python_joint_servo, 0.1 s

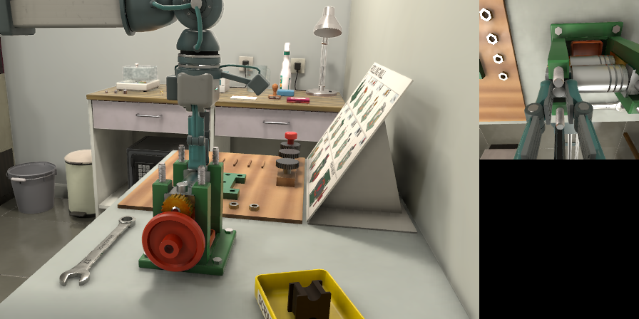R joints -8 92 138 138 0 -92 7, 778 97 139, 0 0 -100, 1 -100 0, 15. Torso joints 653. Base. Camera 931 -569 336, -13 95 -28, 99 14 3
arm.servo_j([-0.133, 1.603, 0.138, 0.138, -0.001, -1.604, 0.127])
arm.gripper.move(0.015)
torso.move(0.653)
base.move(0.000, 0.000, 0.000)

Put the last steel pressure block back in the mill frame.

arm.servo_j([-0.133, 1.600, 0.137, 0.137, -0.001, -1.600, 0.127])
arm.gripper.move(0.000)
